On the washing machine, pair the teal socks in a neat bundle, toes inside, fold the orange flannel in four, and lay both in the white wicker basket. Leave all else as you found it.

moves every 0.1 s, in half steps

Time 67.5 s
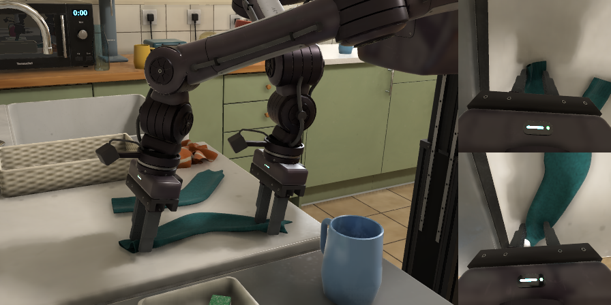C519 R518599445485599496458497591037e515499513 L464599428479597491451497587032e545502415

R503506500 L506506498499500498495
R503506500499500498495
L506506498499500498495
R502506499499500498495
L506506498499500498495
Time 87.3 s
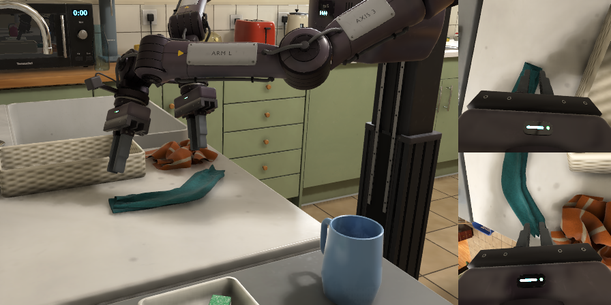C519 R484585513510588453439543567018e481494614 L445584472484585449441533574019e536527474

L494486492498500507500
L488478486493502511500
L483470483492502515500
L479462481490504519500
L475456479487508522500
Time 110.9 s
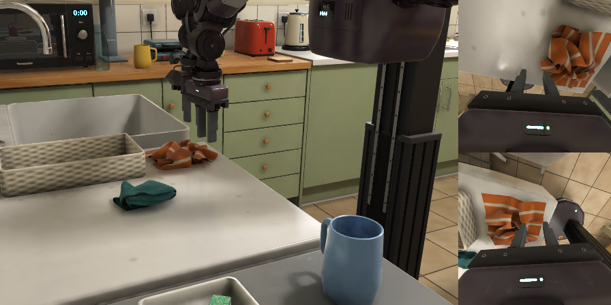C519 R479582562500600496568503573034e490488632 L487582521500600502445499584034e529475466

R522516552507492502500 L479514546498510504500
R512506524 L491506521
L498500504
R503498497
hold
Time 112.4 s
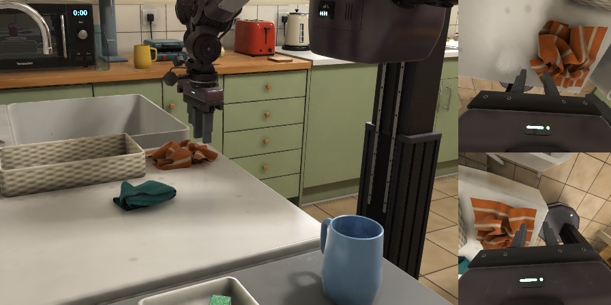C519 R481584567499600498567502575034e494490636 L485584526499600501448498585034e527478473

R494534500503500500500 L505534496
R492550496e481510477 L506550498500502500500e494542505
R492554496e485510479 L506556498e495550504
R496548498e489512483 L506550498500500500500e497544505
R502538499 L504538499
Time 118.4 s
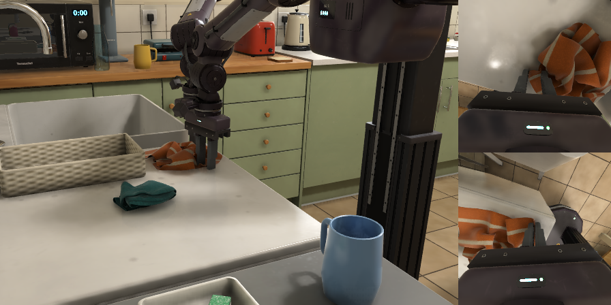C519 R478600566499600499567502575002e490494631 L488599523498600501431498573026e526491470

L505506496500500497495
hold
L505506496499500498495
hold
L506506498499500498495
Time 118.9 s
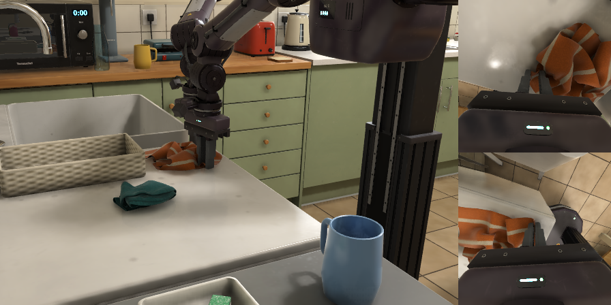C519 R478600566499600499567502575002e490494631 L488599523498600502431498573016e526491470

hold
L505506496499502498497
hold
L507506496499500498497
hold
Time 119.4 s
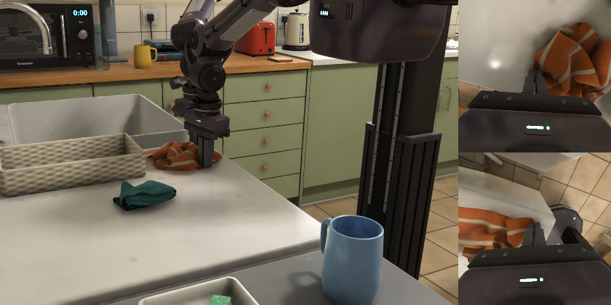C519 R478600566499600499567502575002e490494631 L488599523498600501431498573003e526491471

L505508496499500498497
hold
hold
hold
hold
R502486499 L505490496500500500505
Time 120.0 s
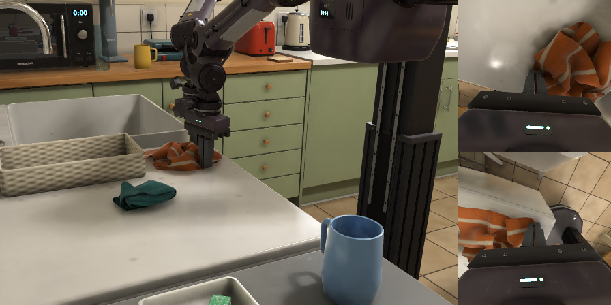C519 R478600567499600499567502575002e490494631 L488599523499600501431498573002e526491471

R502464499 L505470496
R503436497499502498500 L504440499503496500500
R506416500496504498500 L509416498504490502500
R507408499489508496500 L516406494511476504500
R506410498482512491500 L519410492518462506500e529464429
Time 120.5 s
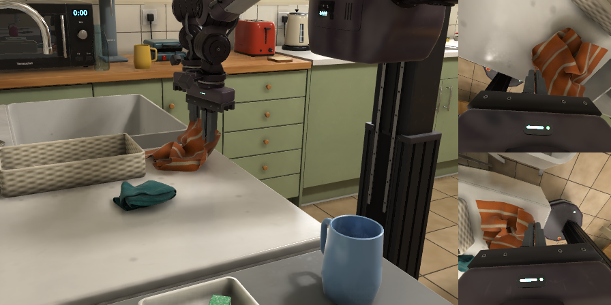C519 R479580566501600493570505571002e495489638 L490580522496600507422492562002e529483462

R503418497480514488500 L519418489522454508500
R502424496480514488500 L522424489525452505500
R503428495478514487500 L522426489527452501500
R505428496478516487500 L522428489527452501500
R503428497478516487500 L524428491528452500500
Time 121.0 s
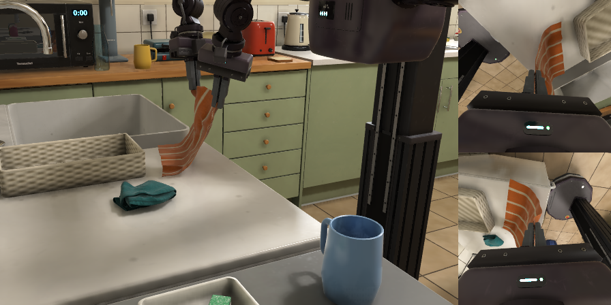C519 R479559565510595472580509559002e507488648 L495559519485595526404479518002e541479440

R504428499479514484500 L524428491530454498500
R505426496479514484500 L522428489530454496500e556502445
R503428495479514484500 L522428489533454493500e560500450
R505428496480514483500 L521426490535456492500e561506454
R503430497482512484500 L522430492532460491500
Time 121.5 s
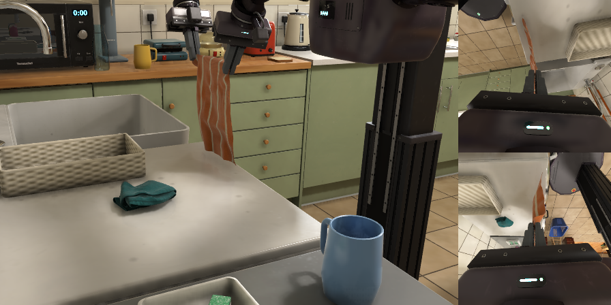C519 R479539565518586451589507546002e515489653 L500539517474585545405487471002e558480424

R503444497486510486500 L519444492526468491500
R504462499489508491500 L515462493519478492500
R500480500 L508482494510488497500
R500494500499500498500 L505496496
hold
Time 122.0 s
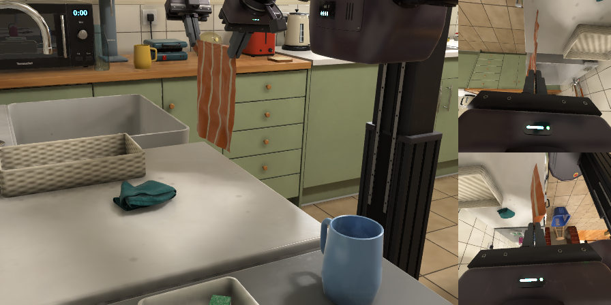C519 R479532564522580445591504542002e517490654 L502532516470580551410495456002e566482419

R501504502 L503504497
R501514502 L503514497
R501530502 L502530496
R492552496504500502500 L495552491496500498500
R478570490507500502500 L482572484495500497500
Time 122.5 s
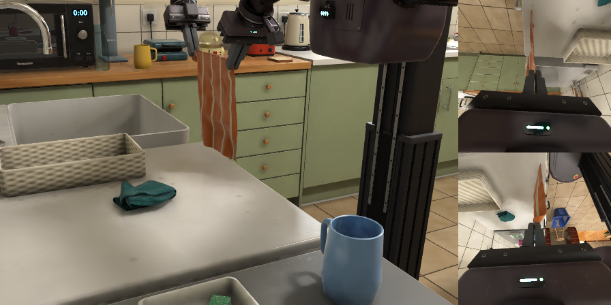C519 R478540564522581446591504542002e517490654 L501540515471581550410495456002e565485420

R456578479510500502500 L458578475492502494500
R437578472512500505500 L438578466491502492500e461516519
R428578467515500506500e423482442 L430578460488502492500e453510529
R428576467517500504500e419482435 L430576460488500492500e449512535
R428572467515500506500e424486425 L431574461488500492500e447512539
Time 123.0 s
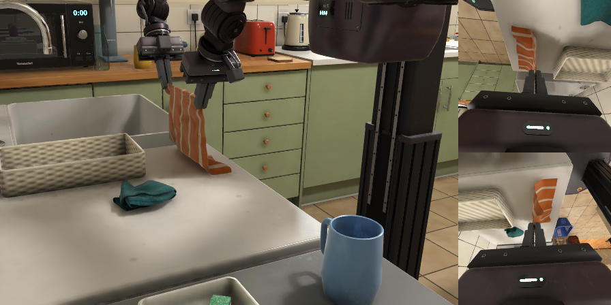C519 R460561555521587455590501543002e499487642 L483561507478587544410499457002e555490426

R433574467514500504500 L435572463488502492500
R444558474512500505500 L447558468489502493500
R465544483509500505500 L464544478490500498500
R492528496505502509500 L491528492491500502500
R516516507500502513500 L517518504491498508500
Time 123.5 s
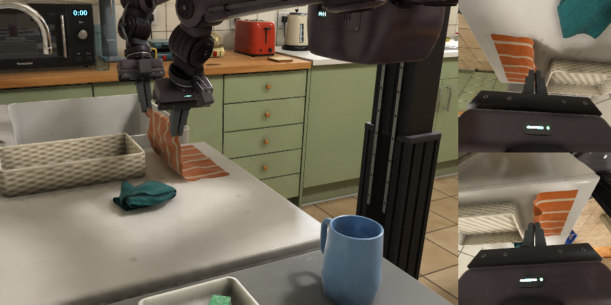C519 R450573550516591462590502543002e488487629 L473573502480591537410498457002e546493433

R537516516498504520500 L538518515486496514500
R549522521496506524500 L548524520481496518500
R552526524495506528500 L551526523480494520500
R549526521495506528500 L548524523481494521500
R538520515497504521500 L537520516484496516500e494506505
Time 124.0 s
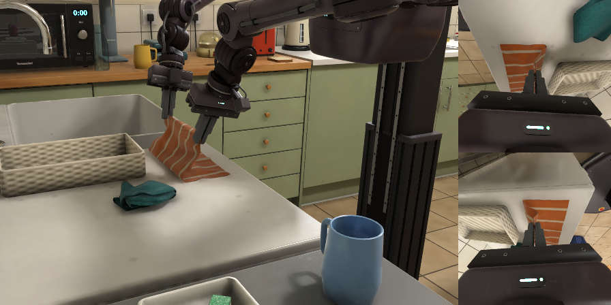C519 R461579556495591458590522538002e502491644 L484579507464591522414477455002e548496431

R525512508497502513500 L525512511491498511500e492500506
R513504503500502506500 L512506505
hold
hold
hold
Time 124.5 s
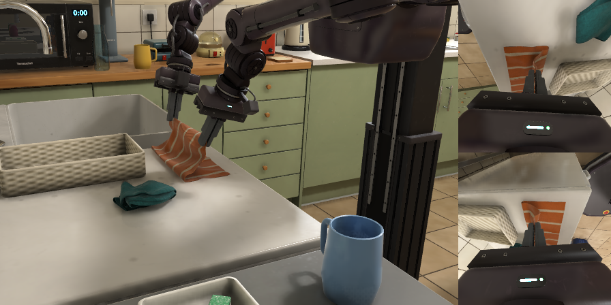C519 R464581557489590458589528537002e506491647 L487581509460590518415472455002e548496432

hold
R511508501500500506500 L511508501495498504500
R521522503498502510500 L519522505494498508500
R531536506497504515500 L529536510492498512500
R535544507495504519500 L533544511489496515500
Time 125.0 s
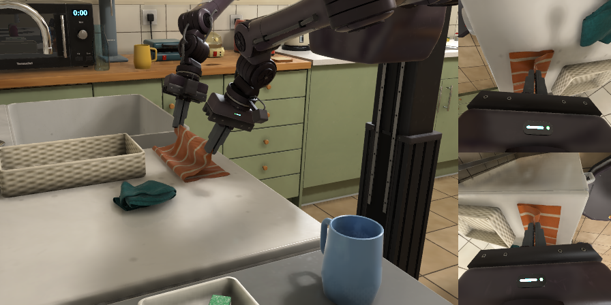C519 R469587558481588457587536535002e509492649 L491587510454588513418464455002e547499433

R536548509497504518500 L533548511487496513500
R530546511499504517500 L527546511488496510500e482528523
R519536507499504511500 L519536507491498508500e487522522
R514524504501502507514 L513524503494498505513e492516515
R508510501 L507512499e495506507
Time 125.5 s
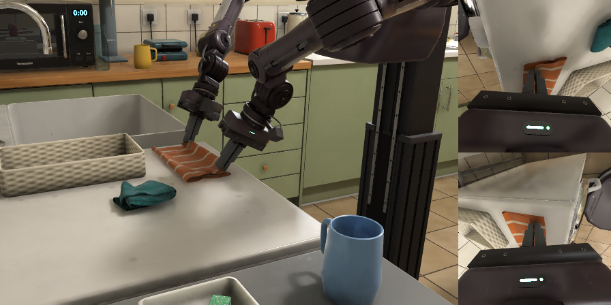C519 R474597560470585457583545532002e511494651 L496597513447585504422454457002e544506439

L504502499
hold
hold
hold
R511486504 L511484504
R522470505501498502500 L521468503
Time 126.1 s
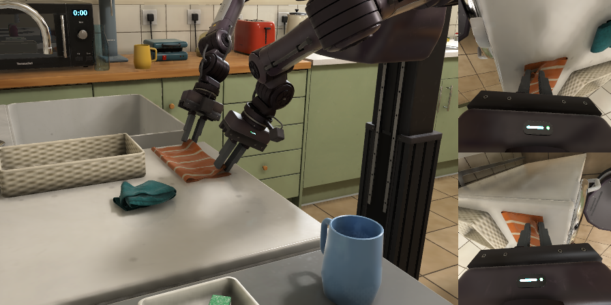C519 R475596560470585457583545532016e512494651 L497596513447585504422454457015e544506439

R531454497507490505500 L537452488503500497500
R538446483515480506506 L548442467506500495504
R530456461522468508500 L545448439509500492500e566458432
R521474444528458508510 L537462417511498491508e591454419
R514486439530454508500 L535470408512498490500e615462419
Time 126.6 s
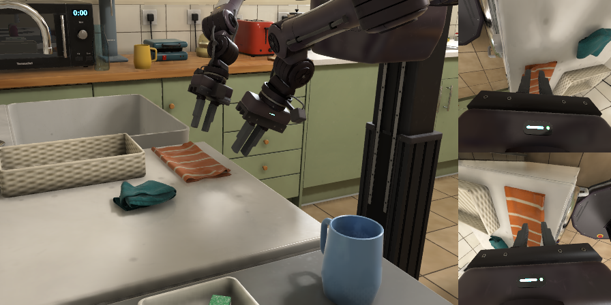C519 R482585553474590464570543557026e507493648 L508583501452587509421461454015e558498424

R512490440530454508506e394492401 L535468408514500488511e628464429
R516492442528454505500e402482389 L538466411514500491500e637468448
R516494442527452504505e414484382 L538466411512500490504e635474465
R518496441527452504500 L536468409512498490500e625480481
R517498439525452502504 L536468409512498490503
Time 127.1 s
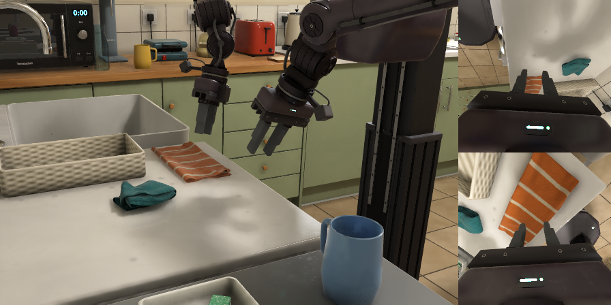C519 R486583537482596479534526590037e483490619 L517574476460590520418475449030e594490411

R515500440524452498500 L536470409511498488500
R515500440523450496503 L535468408511498488500
R515502440523450496500 L535468408512500490500
R516502442520450496500 L535468411512500490500
R516502442519450495500 L535468411511498488500
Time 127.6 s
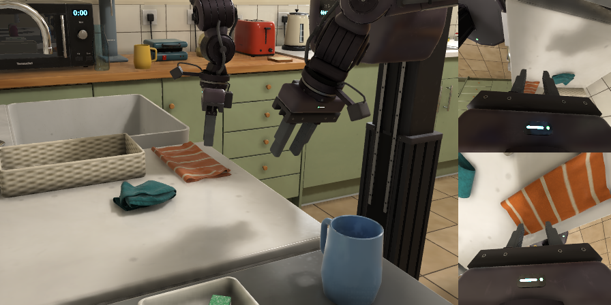C519 R489584521491599494493506600044e475488589 L525566453468590529416488447033e619489413

R513504444519452492500e506490404 L534470416511498488503
R511504457515462493500e510488421 L526474434509500489500
R507502471508472494500e512484443 L520482455506500492500
R503500487505486496500 L509488479
hold
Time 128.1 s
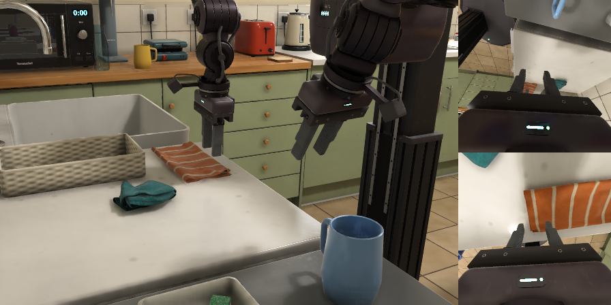C519 R492585509498600505458494590044e478484570 L532560434476590537416500445036e623489414

hold
R503498503
hold
hold
hold
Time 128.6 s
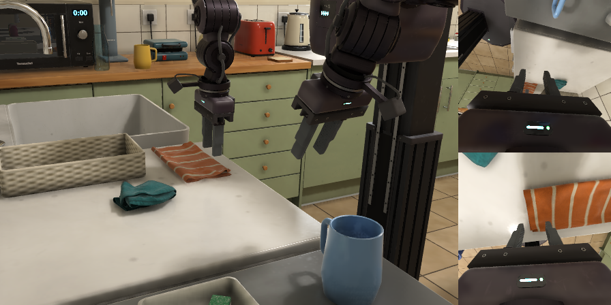C519 R492585509498600506458494591044e478484570 L532560434476590537416500445036e623489414

hold
hold
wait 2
R500500506 L498500504
hold
hold
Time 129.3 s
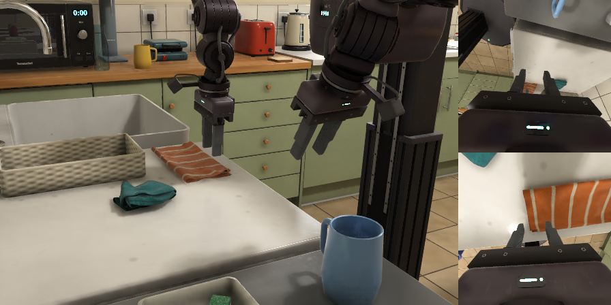C519 R492585509498600505458494591044e477484570 L532560434476590537416500445036e622489414

hold
R503510503498498501500
R503522503
R504538505499498498500
R504548505499498498500
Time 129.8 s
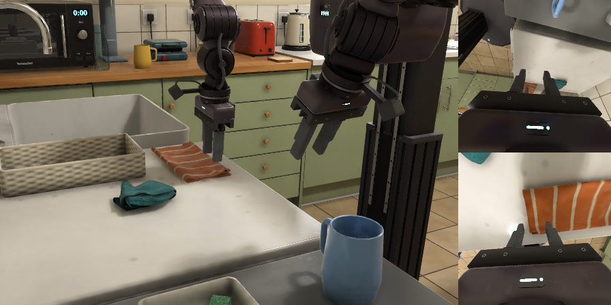C519 R492590509498600505457495590044e477487570 L532560434476590537416500445036e622489414

R504548505
R504540502
R501528502500498500500
R501516502
R501508504
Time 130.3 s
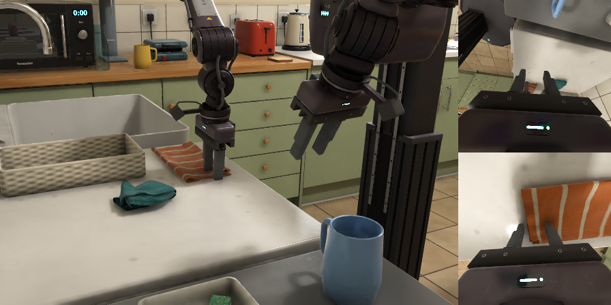C519 R492600509498600505455495589044e478493568 L532560434476590537416500445036e622489414

R501502504
hold
R501502504500500500495
hold
hold
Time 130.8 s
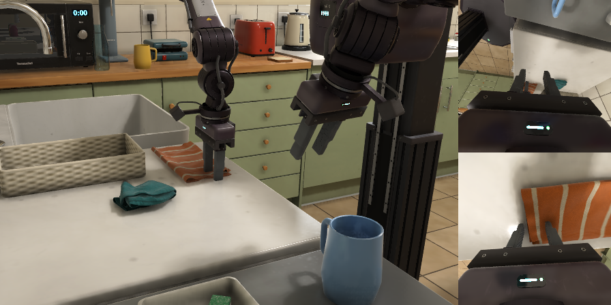C519 R492600509498600504455496589044e478493569 L532560434476590537416500445036e622489414

hold
hold
R500502506501500502495
hold
R500502506500500500495
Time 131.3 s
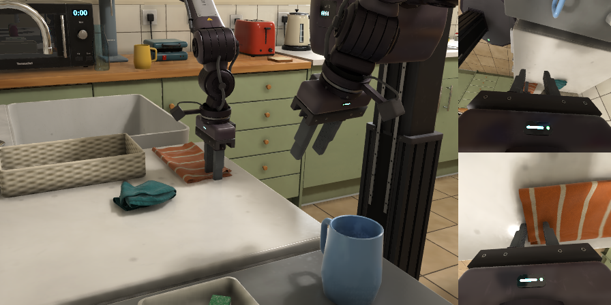C519 R493600509498600504455495589035e478493568 L532560434476590537416500445036e622489414

hold
R500502506500502500495
hold
R501502502500500500495
hold
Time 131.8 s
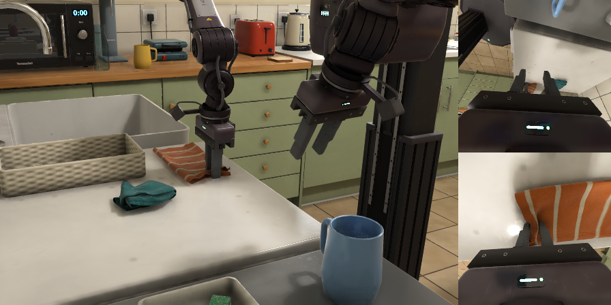C519 R492600510498600504456495590020e478493568 L532560434476590537416500445036e622489414

R501502502500500500495
hold
R500502503500500500495
hold
R500502503500500500497
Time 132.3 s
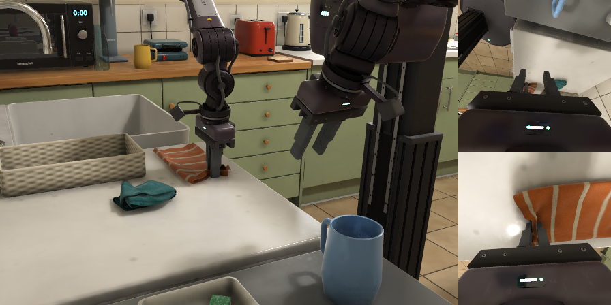C519 R492600510498600505456495589011e478493568 L532560434476590537416500445036e622489414

hold
R503502503500500500497
hold
R503502503498500501497
hold
